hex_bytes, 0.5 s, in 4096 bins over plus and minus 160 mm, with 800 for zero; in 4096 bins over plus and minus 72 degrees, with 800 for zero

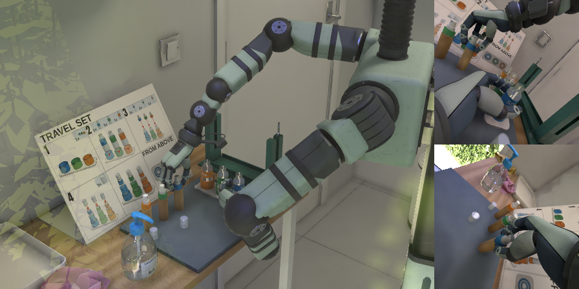R -108 861 1364, 0 100 0, -79 0 -61, 25, tips 13 22 104, 20 59 105, 5 59 105, -8 34 55. L 57 884 1396, 34 6 94, 94 -1 -34, 41, tips 12 -13 105, 19 -66 105, 6 -66 105, -8 -34 56. Base. Camera 953, 0 48 88, 100 0 0

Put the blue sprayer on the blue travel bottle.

800800800800800800FC282794D7817E97517C77FD75E7BD8008007DD800800800800800800A1E7FE7A680080D85B8007FF859800800800800800800800
